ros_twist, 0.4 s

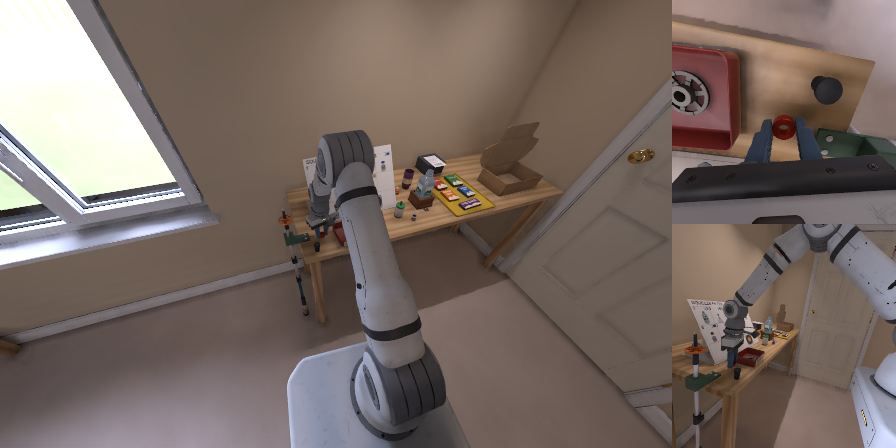R 640 40 36, 1 1 -100, -34 94 0, 27. Camera 2 131 749, 68 -16 -71, -23 -97 0

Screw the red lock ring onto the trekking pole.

twist: {linear: {x: 0.000, y: 0.001, z: 0.144}, angular: {x: -0.02, y: -0.01, z: 0.67}}
gripper: {position: 0.000}
